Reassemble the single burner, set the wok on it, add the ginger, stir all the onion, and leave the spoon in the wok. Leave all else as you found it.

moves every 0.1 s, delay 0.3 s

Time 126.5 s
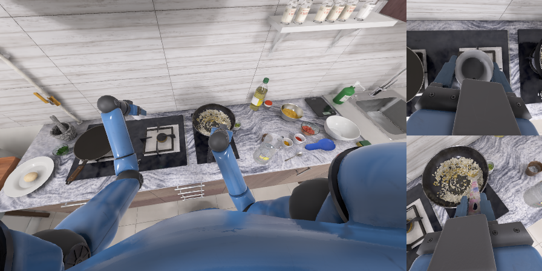C556 R526647354521567571596500472025e549655259 L407645385503581558600500494069e428638285 E490556

R482487478498494501500
R480491484499493500500
R477498490499492500500
R475503496499491500500
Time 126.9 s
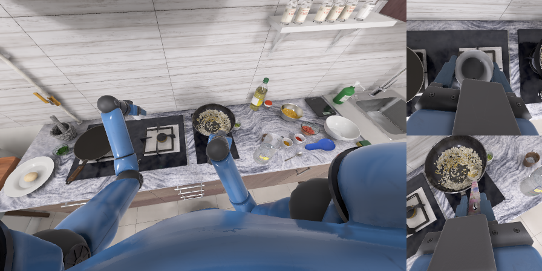C556 R520642343515570570598500479025e550655257 L407645385503581558600500494069e428638286 E490556

R473502500500491500500
R473498504501491500500
R475498507501491500500
R479501509501492500500
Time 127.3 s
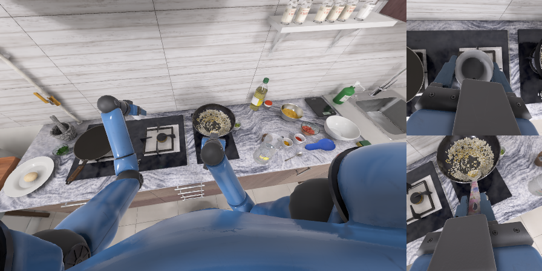C556 R509643341506571571600500492025e548655258 L407645385503581558600500494069e428638286 E490556

R484510516502494501500
R489518522503495501500
R493517527504498500500
R497513531505500500500
